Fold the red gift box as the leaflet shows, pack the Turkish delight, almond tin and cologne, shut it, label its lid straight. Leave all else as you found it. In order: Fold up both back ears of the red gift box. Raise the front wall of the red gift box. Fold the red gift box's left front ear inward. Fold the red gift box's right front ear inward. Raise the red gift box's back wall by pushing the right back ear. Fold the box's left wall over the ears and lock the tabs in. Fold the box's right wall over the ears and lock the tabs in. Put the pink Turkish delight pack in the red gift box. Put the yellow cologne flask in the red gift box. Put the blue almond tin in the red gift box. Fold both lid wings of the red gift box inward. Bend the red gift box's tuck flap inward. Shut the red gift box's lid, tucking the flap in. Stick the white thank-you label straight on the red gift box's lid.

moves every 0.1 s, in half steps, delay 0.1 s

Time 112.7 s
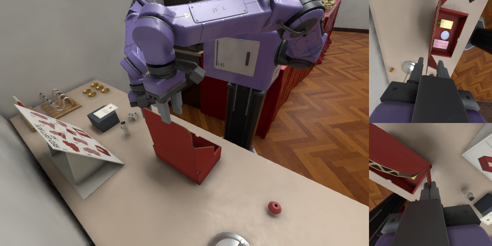C542 R456607378503599484401501489005e455523466 L485574344501600501564498577036e564523369

L495554493502498498500
L498550498500498498496
L500534500
L502518502500500500500
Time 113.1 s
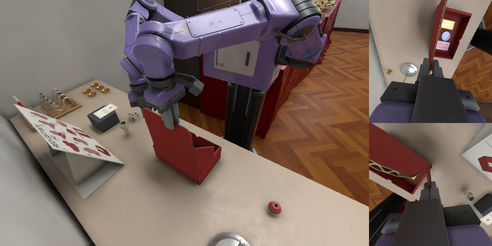C542 R456607378503599484401501489005e455523466 L484583343503600503563496578014e562526368

L502506502497500504500
L502500502495500505500
L502498502e516494488
Le514510476
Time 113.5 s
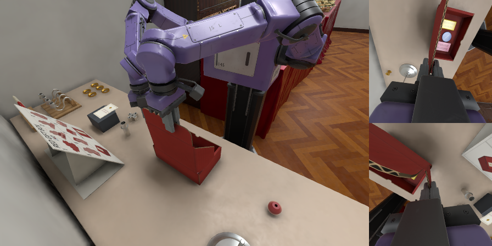C542 R456607378503599484401501489005e455523466 L484584343501600501563499578014e564524367

Le513522470
L500500498498500502486e513526470
L504500503489500508500e528504474
L507498507479500517500
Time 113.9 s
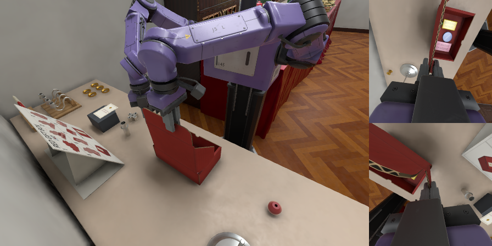C542 R456607378503599484401501489005e455523466 L484584344500600500563500578003e567527362

L513500510466500527500
L516502515454500537500
L518508517442500546500e586424517
L519512519433498553500e574426533
